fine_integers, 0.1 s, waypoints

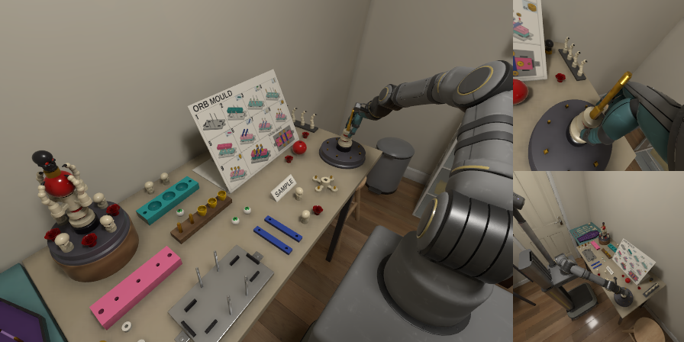R 418 -485 910, 24 18 -95, 57 -82 -1, 29, tips 12 11 104, 12 68 106, 6 37 62. Base. Camera 141 362 1400, 50 -59 -64, -76 -65 0
41755,-48500,91003,-28674,-8995,-4436,2924,1233,1067,10413,1238,6823,10556,561,3679,6172,0,0,0

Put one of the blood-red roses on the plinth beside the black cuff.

40613,-49224,92761,-28748,-9037,-4475,2994,1240,1050,10414,1241,6845,10557,562,3669,6228,-45,-87,-1
